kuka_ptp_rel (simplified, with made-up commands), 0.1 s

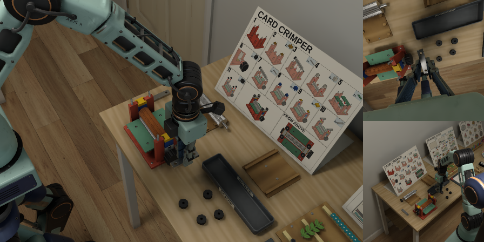R joints 26 30 -4 108 3 42 -30, 442 -224 126, 0 1 -100, -3 -100 -1, 17. Torso joints 376. Base. Camera 63 -766 1104, 35 51 -78, 83 -56 1

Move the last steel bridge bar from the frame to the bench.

PTP_REL {A1 0.43, A2 2.34, A3 0.20, A4 -0.19, A5 0.22, A6 -2.11, A7 -0.42}
GRIP(0.2)
